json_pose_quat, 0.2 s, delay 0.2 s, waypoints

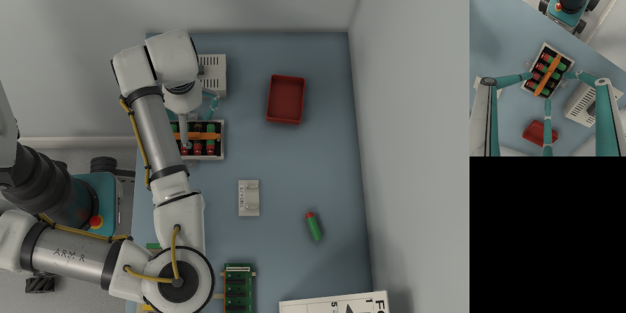R 427 32 77, 0 0 -100, 8 100 0, 74, tips 0 -44 199, 38 22 200, -37 22 199. Camera 495 -417 1071, 3 35 -94, 100 -8 0
{"arm": {"position": [0.427, 0.032, 0.077], "rotation": [0.000, 0.038, 0.999, 0.001], "gripper": 0.074, "thumb": [0.000, -0.044, 0.199], "index": [0.038, 0.022, 0.200], "middle": [-0.037, 0.022, 0.199]}}

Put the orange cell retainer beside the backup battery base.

{"arm": {"position": [0.426, 0.031, 0.046], "rotation": [-0.002, 0.042, 0.999, 0.000], "gripper": 0.037, "thumb": [0.000, -0.024, 0.199], "index": [0.019, 0.012, 0.200], "middle": [-0.020, 0.011, 0.199]}}
